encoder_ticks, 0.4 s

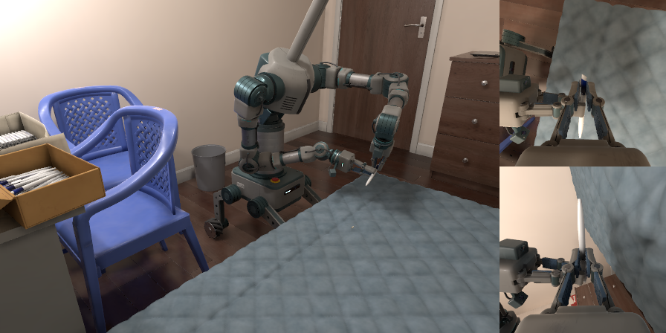R joints 13 -8 -38 118 -55 -36 139, 526 29 120, 97 15 -20, -22 20 -96, 9. L joints 120 11 -104 86 -82 101 -5, 532 63 141, -23 37 -90, 96 21 -16, 12. Torso joints 31. Base. Camera 1068 -1167 691, -65 64 -40, 71 71 -2
2197,1957,1616,3388,1421,1642,3634,9,3413,2174,867,3023,1111,3198,1990,12,31,0,0,2048

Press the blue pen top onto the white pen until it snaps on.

2196,1957,1616,3387,1419,1646,3637,0,3410,2170,866,3018,1110,3197,1989,27,31,0,0,2048
